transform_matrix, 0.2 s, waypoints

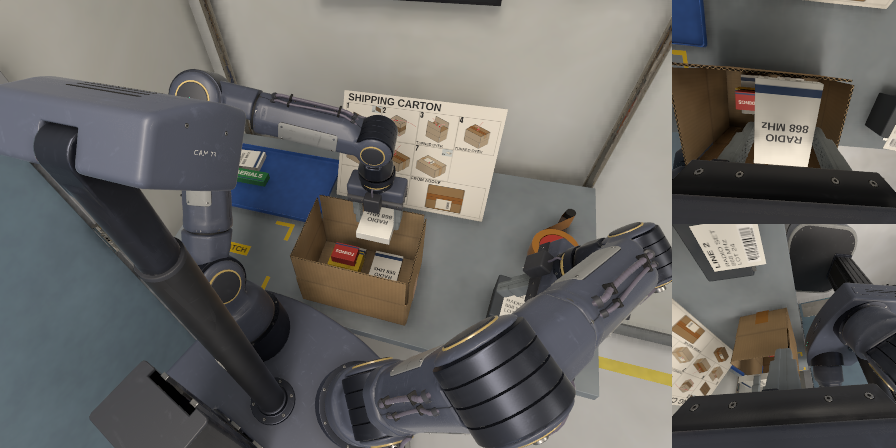R 332 -279 1150, -10 57 -82, -98 -17 0, 0. L 372 12 1098, 0 1 -100, 31 -95 -1, 71. Base. Camera -87 -313 1832, 43 43 -79, 60 -80 -10
right matrix: 0.140 -0.985 -0.103 0.332 -0.806 -0.174 0.565 -0.279 -0.575 0.004 -0.818 1.150; gripper: 0.000
left matrix: 0.949 0.314 -0.004 0.372 0.314 -0.949 0.009 0.012 0.000 -0.010 -1.000 1.098; gripper: 0.071
base: 0.000 0.000 0.000

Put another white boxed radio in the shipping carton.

right matrix: 0.134 -0.986 -0.096 0.332 -0.807 -0.165 0.567 -0.280 -0.575 0.002 -0.818 1.150
left matrix: 0.951 0.308 0.006 0.369 0.308 -0.951 0.000 -0.003 0.006 0.002 -1.000 1.098; gripper: 0.062
base: 0.000 0.000 -0.001
